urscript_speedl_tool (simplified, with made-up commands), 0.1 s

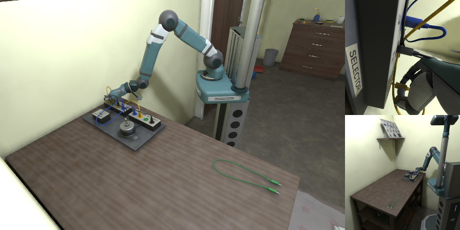R -403 594 977, -80 47 37, -50 -21 -84, 2, tips 16 34 107, 18 55 110, 6 45 62. Base. Camera 667, -1 60 80, 100 2 0

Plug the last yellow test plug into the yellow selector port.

speedl(in_tool([0.016, -0.004, 0.009, -0.02, -0.09, 0.00]), a=5)
rq_move(255)
set_thumb([0.010, 0.070, -0.060])
set_index([0.010, -0.060, -0.070])
set_middle([0.000, 0.000, 0.000])
set_base([0.000, 0.000, 0.00])
